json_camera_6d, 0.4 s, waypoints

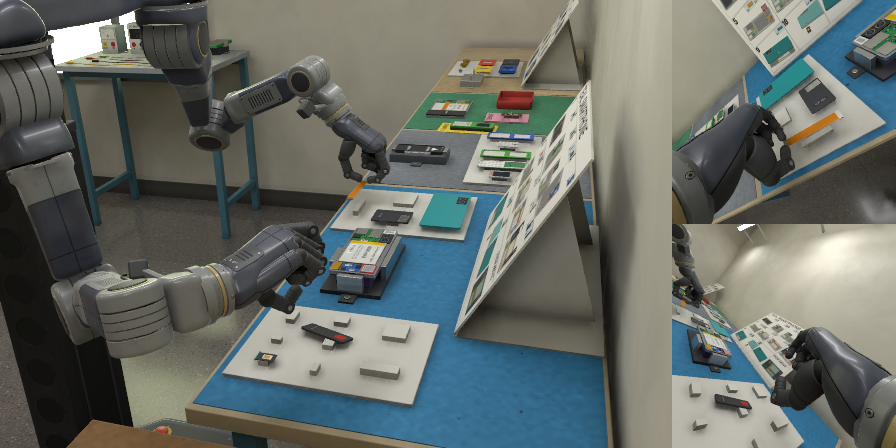R -30 66 860, 62 37 69, 47 -88 5, 18, tips 17 24 107, 17 70 108, 6 44 74, -10 40 66, -22 39 59. L 59 -80 1375, 4 91 41, -95 -9 29, 2, tips 18 -34 106, 19 -57 108, 7 -44 64, -10 -41 58, -21 -40 53. Base. Camera 528, -4 -91 -40
{"right": {"position": [-0.030, 0.066, 0.860], "rotation": [-0.625, -0.297, 0.722, 0.472, -0.880, 0.047], "gripper": 0.018, "thumb": [0.017, 0.024, 0.107], "index": [0.017, 0.070, 0.108], "middle": [0.006, 0.044, 0.074], "ring": [-0.010, 0.040, 0.066], "little": [-0.022, 0.039, 0.059]}, "left": {"position": [0.059, -0.080, 1.375], "rotation": [-0.300, 0.397, -0.867, -0.953, -0.087, 0.289], "gripper": 0.002, "thumb": [0.018, -0.034, 0.106], "index": [0.019, -0.057, 0.108], "middle": [0.007, -0.044, 0.064], "ring": [-0.010, -0.041, 0.058], "little": [-0.021, -0.040, 0.053]}, "base": [0.000, 0.000, 0.000]}

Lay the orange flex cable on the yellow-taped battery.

{"right": {"position": [-0.030, 0.067, 0.860], "rotation": [-0.625, -0.297, 0.722, 0.472, -0.880, 0.047], "gripper": 0.018, "thumb": [0.017, 0.024, 0.107], "index": [0.017, 0.070, 0.108], "middle": [0.006, 0.044, 0.074], "ring": [-0.010, 0.040, 0.066], "little": [-0.021, 0.039, 0.059]}, "left": {"position": [0.051, -0.031, 1.226], "rotation": [-0.270, 0.394, -0.879, -0.960, -0.044, 0.275], "gripper": 0.000, "thumb": [0.018, -0.038, 0.104], "index": [0.019, -0.054, 0.106], "middle": [0.007, -0.044, 0.064], "ring": [-0.010, -0.041, 0.058], "little": [-0.020, -0.040, 0.054]}, "base": [0.000, 0.000, 0.000]}
